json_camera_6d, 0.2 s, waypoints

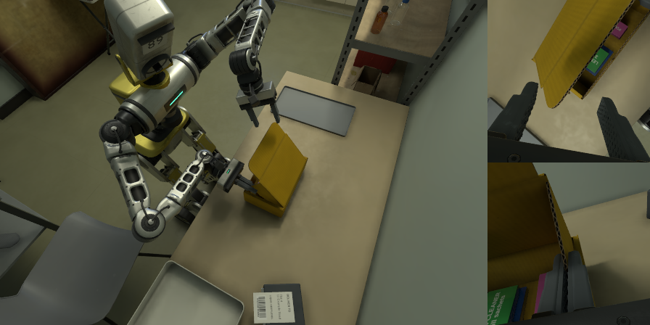R 37 92 865, 87 48 -13, -49 77 -40, 2. L 75 -136 812, 38 66 65, -91 12 40, 62. Base. Camera 908, -5 -51 -86
{"right": {"position": [0.037, 0.092, 0.865], "rotation": [0.095, -0.414, -0.905, -0.492, 0.771, -0.404], "gripper": 0.002}, "left": {"position": [0.075, -0.136, 0.812], "rotation": [-0.183, 0.742, -0.645, -0.909, 0.123, 0.399], "gripper": 0.062}, "base": [0.000, 0.000, 0.000]}

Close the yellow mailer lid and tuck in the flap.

{"right": {"position": [0.038, 0.093, 0.865], "rotation": [0.099, -0.411, -0.906, -0.494, 0.770, -0.403], "gripper": 0.000}, "left": {"position": [0.087, -0.114, 0.787], "rotation": [-0.414, 0.775, -0.478, -0.842, -0.126, 0.525], "gripper": 0.067}, "base": [0.000, 0.000, 0.000]}
